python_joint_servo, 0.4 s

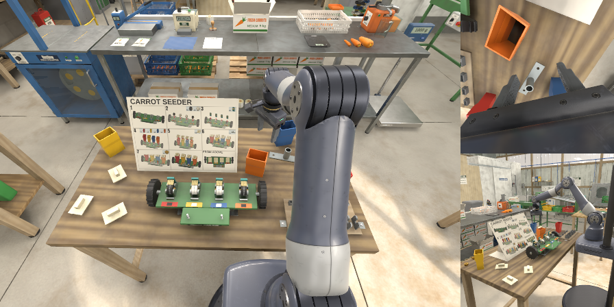R joints -4 46 64 0 71 59, 603 35 157, -1 0 -100, 82 57 -1, 70. Torso joints 534. Base. Camera 19 157 716, 65 2 -76, 4 -100 0
arm.servo_j([-0.063, 0.801, 1.117, 0.001, 1.237, 1.027])
arm.gripper.move(0.070)
torso.move(0.534)
base.move(0.000, 0.000, 0.000)

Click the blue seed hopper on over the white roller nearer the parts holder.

arm.servo_j([0.055, 1.007, 0.743, -0.002, 1.399, 1.154])
